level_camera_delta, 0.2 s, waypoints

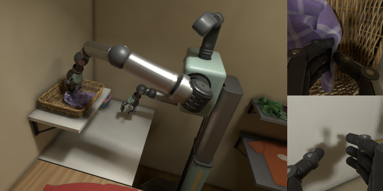R -17 910 1195, -40 91 8, -90 -41 16, 36, tips 0 -28 145, 23 26 146, 0 26 147, -23 26 147. L -361 645 994, -35 93 9, -91 -36 22, 0, tips 0 5 144, 23 -11 147, 0 -12 149, -23 -11 147. Base. Camera 1833, 7 53 84, 99 -13 0

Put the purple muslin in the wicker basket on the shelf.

R500500500500500500501t500499500i500500500m500500500r500500500 L495503501500500500500t500486492i500500500m500516494r500500500 B500500500
